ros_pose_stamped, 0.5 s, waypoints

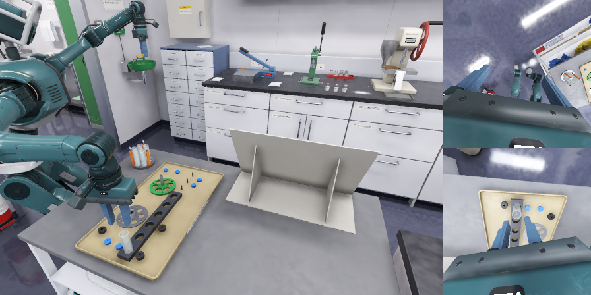R 312 -682 132, 0 1 -100, -89 46 0, 31. L 531 233 405, 0 0 -100, 0 -100 0, 110. Base. Camera 388 -1202 592, 33 81 -49, 92 -38 -2
right_pose: {position: {x: 0.3118, y: -0.6816, z: 0.1321}, orientation: {x: -0.522, y: 0.853, z: 0.004, w: 0.002}}
right_gripper: {position: 0.0311}
left_pose: {position: {x: 0.5306, y: 0.2328, z: 0.4047}, orientation: {x: 1.000, y: 0.001, z: 0.000, w: 0.000}}
left_gripper: {position: 0.1100}
base: {forward: 0.0000, left: 0.0000, turn_left: 0.000}

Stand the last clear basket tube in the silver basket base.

right_pose: {position: {x: 0.3122, y: -0.6817, z: 0.0733}, orientation: {x: -0.522, y: 0.853, z: 0.000, w: 0.001}}
left_pose: {position: {x: 0.5305, y: 0.2331, z: 0.4046}, orientation: {x: 1.000, y: 0.001, z: 0.000, w: 0.000}}
base: {forward: 0.0001, left: 0.0001, turn_left: 0.000}
